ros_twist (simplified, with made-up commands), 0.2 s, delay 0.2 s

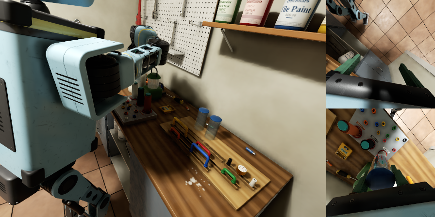R 547 -22 254, 0 0 -100, -38 92 0, 58. L 253 448 198, 0 -1 -100, 0 100 -1, 110. Base. Camera -287 -562 538, 81 31 -50, 42 -90 12

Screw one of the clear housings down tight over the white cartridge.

right_twist: {linear: {x: 0.004, y: 0.001, z: 0.004}, angular: {x: -0.02, y: 0.00, z: 0.04}}
right_gripper: {position: 0.044}
left_twist: {linear: {x: 0.000, y: 0.000, z: 0.000}, angular: {x: 0.00, y: 0.00, z: 0.00}}
left_gripper: {position: 0.110}
cmd_vel: {linear: {x: 0.000, y: 0.000}, angular: {z: 0.00}}
